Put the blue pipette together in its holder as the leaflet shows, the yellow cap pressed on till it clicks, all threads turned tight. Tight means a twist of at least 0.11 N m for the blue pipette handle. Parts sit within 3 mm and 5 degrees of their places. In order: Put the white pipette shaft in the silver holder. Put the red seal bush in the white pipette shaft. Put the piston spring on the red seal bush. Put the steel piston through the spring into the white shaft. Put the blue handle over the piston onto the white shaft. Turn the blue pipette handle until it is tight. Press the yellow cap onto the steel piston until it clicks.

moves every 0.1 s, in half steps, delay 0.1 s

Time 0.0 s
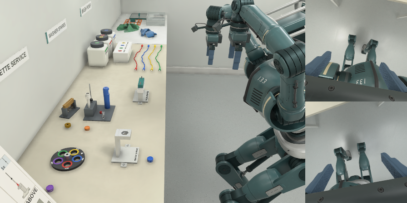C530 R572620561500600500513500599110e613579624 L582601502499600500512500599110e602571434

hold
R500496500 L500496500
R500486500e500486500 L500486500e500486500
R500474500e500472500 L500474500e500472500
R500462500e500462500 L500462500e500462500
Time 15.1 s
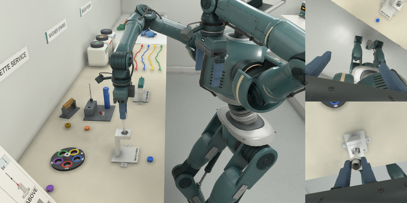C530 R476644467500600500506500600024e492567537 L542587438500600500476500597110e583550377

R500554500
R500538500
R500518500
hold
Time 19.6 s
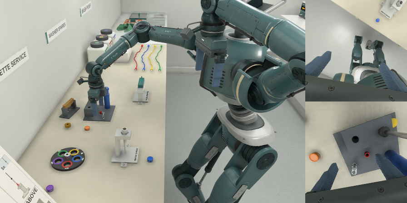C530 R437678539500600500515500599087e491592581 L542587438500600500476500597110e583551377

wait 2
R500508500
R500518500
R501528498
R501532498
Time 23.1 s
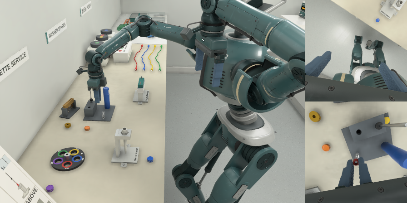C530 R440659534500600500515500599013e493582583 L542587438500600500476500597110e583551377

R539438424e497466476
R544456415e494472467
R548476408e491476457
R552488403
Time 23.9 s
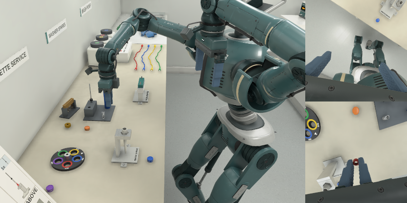C530 R460648496500600501515499599013e489574563 L542587438500600500476500597110e583551377

R552500403
R549498405
R548500410
R542500421
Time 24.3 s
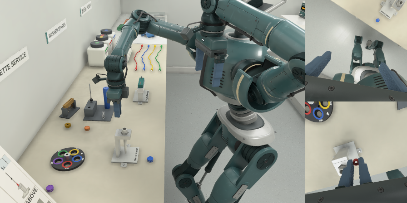C530 R471648476500600501515499599013e489573547 L542587438500600500476500597110e583550377

R531500443
R518500464
R507500483
hold
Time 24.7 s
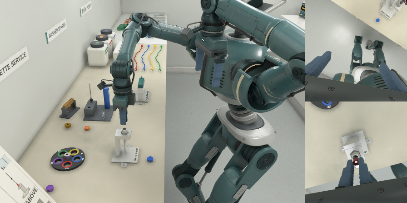C530 R476648467500600500515500599013e489573539 L542587438500600500476500597110e583550377

hold
R500510500
R502522501
R502526501e499506496
R500522500
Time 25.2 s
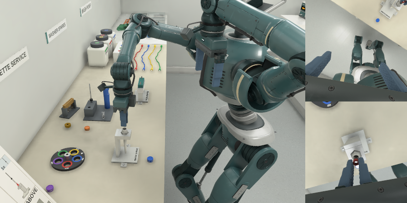C530 R476651467500600500515500599013e489575539 L542587438500600500476500597110e583551377

R497518501
R500514500
R500508500
hold
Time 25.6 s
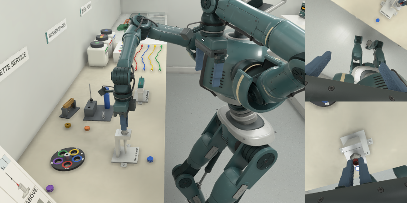C530 R476655467500600500515500599013e489576538 L542587438500600500476500597110e583551377

hold
hold
R500500500500500500509
hold
hold
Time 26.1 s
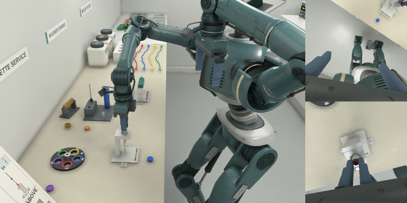C530 R476655467500600500515500599022e489576538 L542587438500600500476500597110e583551377

hold
R499494502
R499484504
R491474520
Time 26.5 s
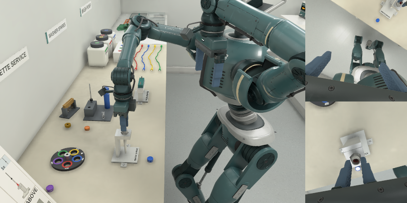C530 R476653468500600500515500599022e489575539 L542587438500600500476500597110e583551377

R477470545500500500503
R465474571
R459488588
R455500595e503494576
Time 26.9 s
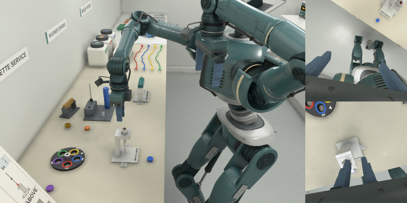C530 R469649481500600500515500599025e489573552 L542587438500600500476500597110e583551377

R453504594
R455504595
R455506595
R455508595
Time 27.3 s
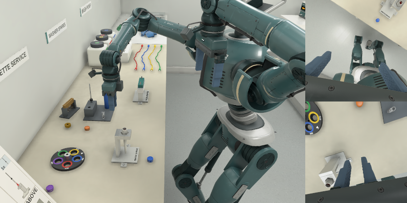C530 R459649501500600500515500599025e490574568 L542587438500600500476500597110e583551377

R455508595
R455510595e517510558
R455514595e517510552
R457528589e514516542
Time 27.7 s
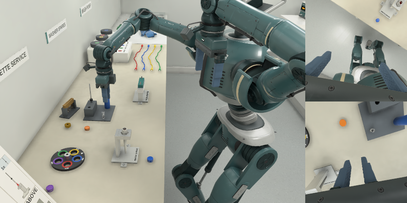C530 R449651522500600500515500599025e493577580 L542587438500600500476500597110e583551377

R462550578
R470566560
R481576538
R490570518499500502500
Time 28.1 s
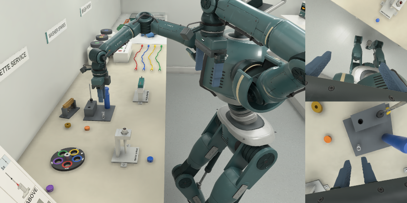C530 R443664535501600500515500599025e494584585 L542587438500600500476500597110e583551377

R496550507
R500526500
R501510498
hold
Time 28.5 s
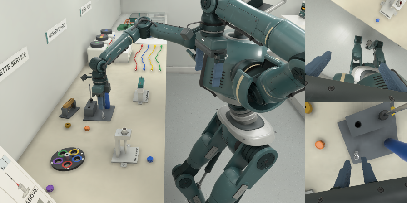C530 R443672536500600500515500599025e493587584 L542587438500600500476500597110e583551377

hold
hold
R502512501
R502526501
R501540503
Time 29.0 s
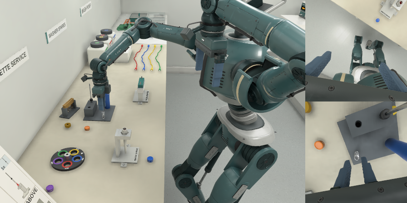C530 R443674536500600500515500599025e493589584 L543587438500600500476500597110e583551377

R501546503
R502540501
R500526500
R498512499
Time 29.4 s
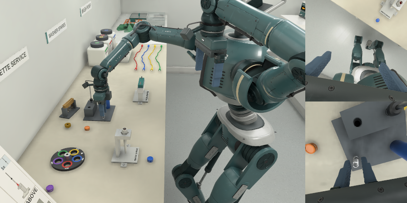C530 R443682536500600500515500599025e492593583 L542587438500600500476500597110e583551377

R500504500
hold
R500498500502500501485
hold
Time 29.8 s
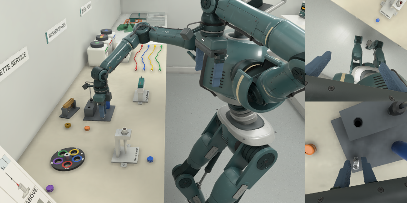C530 R443683536499600500515500599020e492593582 L542587438500600500476500597110e583551377

R500500500
hold
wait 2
R500488500
R500470500
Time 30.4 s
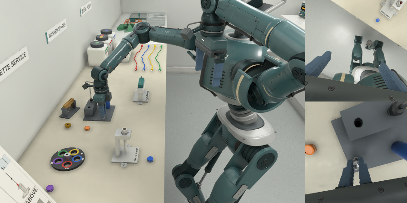C530 R443683536499600501515500599012e492592582 L542587438500600500476500597110e583551377

R501442496e506468508
R506418489e510452509
R510404476
R519404462
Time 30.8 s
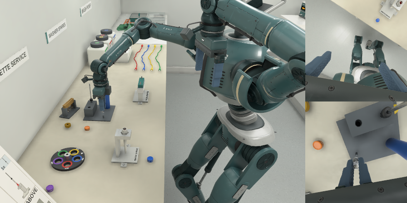C530 R444669534499600500515500599012e494584584 L542587438500600500476500597110e583551377

R527414443
R534430427
R541448412
R543466405e486474445
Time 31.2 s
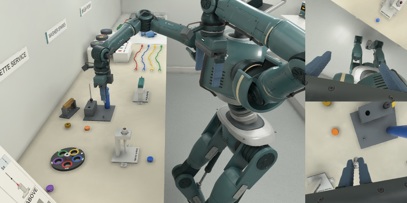C530 R450652521499600501515499599012e493576579 L542587438500600500476500597110e583551377

R546480401e486476439
R546488401e486482432
R546492401e487488429
R547492399e490490425
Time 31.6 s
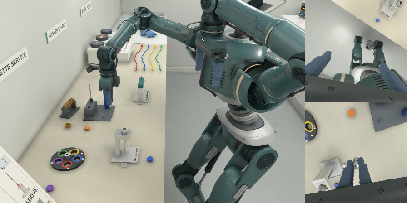C530 R460648500499600501515499599012e490572565 L542587438500600500476500597110e583551377

R547492399e493492422
R546492401e496494419
R542492406e500500422
R539494416e504500428
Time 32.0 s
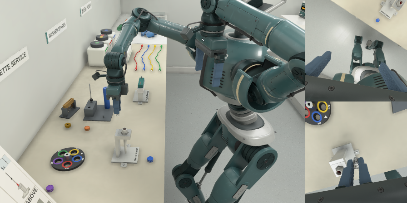C530 R470646479499600501515499599012e489571547 L542587438500600500476500597110e583550377

R530496438
R519496462
R507498483
hold
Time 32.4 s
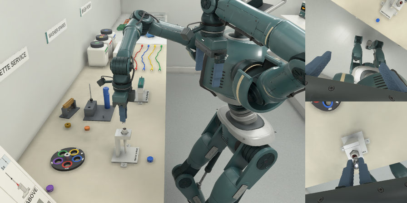C530 R476645467499600501515499599012e490571539 L542587438500600500476500597110e583551377

hold
R500510500
R500518500
R499524502
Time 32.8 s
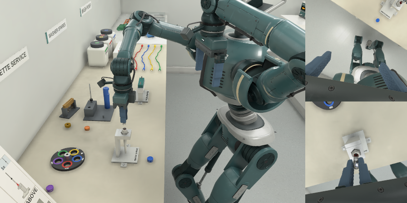C530 R476647467499600501515499599012e490572539 L542587438500600500476500597110e583551377

R497524501
R500520500
R500516500
R500514500
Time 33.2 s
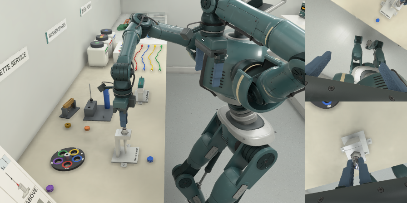C530 R476651467499600501515499599012e489574538 L542587438500600500476500597110e583551377

R500512500
hold
R500502500
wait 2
R500502500499500497512
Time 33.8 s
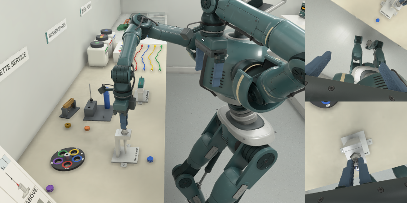C530 R476653467499600501515500599012e489575538 L543587438500600500476500597110e583551377

hold
R500500500500500500500
hold
R500492500
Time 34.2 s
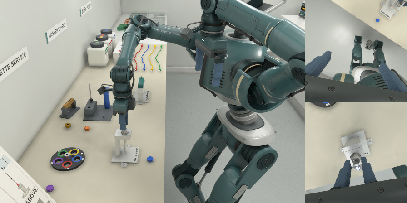C530 R476653467500600500515500599024e489575538 L542587438500600500476500597110e583551377

R498480499
R496460507500500500496
R487438521
R475442546e504470545 L500500500
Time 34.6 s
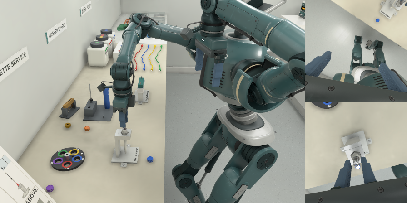C530 R475647468500600500515500599020e490571541 L542587438500600500476500597110e583551377

R459470575e501482568
R447496592e498498577
R446504598e500506578
R446506598e503508575
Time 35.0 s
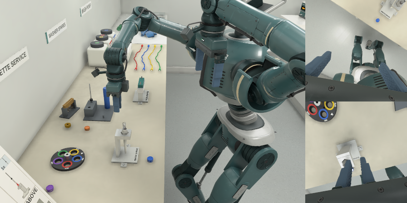C530 R466641484500600500515500599020e490570557 L542587438500600500476500597110e583551377

R446504598500500500500e507510571
R446504596e508512566
R446506598e510514562
R446504598e511514556
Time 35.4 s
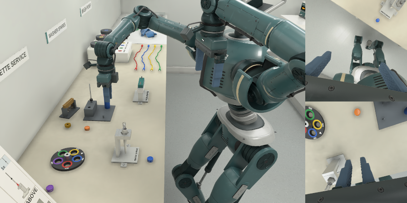C530 R454642505500600500515500599020e492572571 L542587438500600500476500597110e583551377

R446504598e511516550
R446506596e512514542
R444506597
R444502597
